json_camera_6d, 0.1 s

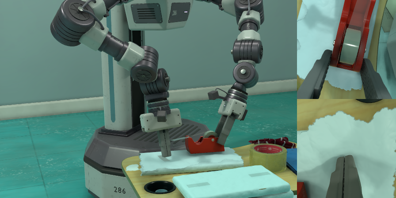R 54 173 1278, 16 99 -1, -94 16 -29, 0. L 214 135 1363, -39 92 -4, -13 -1 99, 46. Camera 737, -3 -98 -21
{"right": {"position": [0.054, 0.173, 1.278], "rotation": [0.282, -0.057, -0.958, -0.945, 0.155, -0.288], "gripper": 0.000}, "left": {"position": [0.214, 0.135, 1.363], "rotation": [-0.911, -0.395, -0.121, -0.128, -0.009, 0.992], "gripper": 0.046}}

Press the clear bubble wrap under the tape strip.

{"right": {"position": [0.052, 0.166, 1.277], "rotation": [0.281, -0.067, -0.957, -0.945, 0.155, -0.289], "gripper": 0.016}, "left": {"position": [0.214, 0.135, 1.362], "rotation": [-0.911, -0.395, -0.122, -0.128, -0.011, 0.992], "gripper": 0.066}}
